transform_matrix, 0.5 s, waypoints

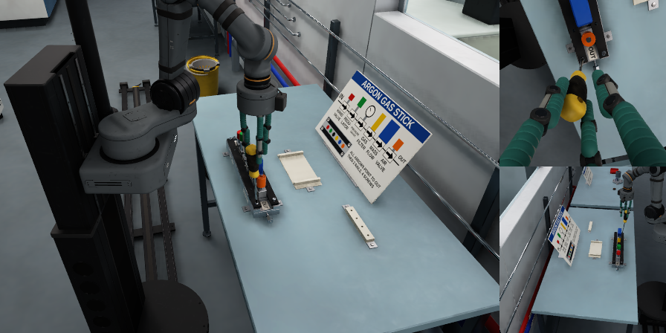R 395 9 218, 1 -1 -100, 76 65 0, 37. Base. Camera 384 -911 846, -1 81 -59, 100 1 0
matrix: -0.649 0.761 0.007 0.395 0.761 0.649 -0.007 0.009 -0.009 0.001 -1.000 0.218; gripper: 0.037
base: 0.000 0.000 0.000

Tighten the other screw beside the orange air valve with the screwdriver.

matrix: -0.976 0.217 0.004 0.405 0.217 0.976 -0.008 0.012 -0.005 -0.007 -1.000 0.233; gripper: 0.028
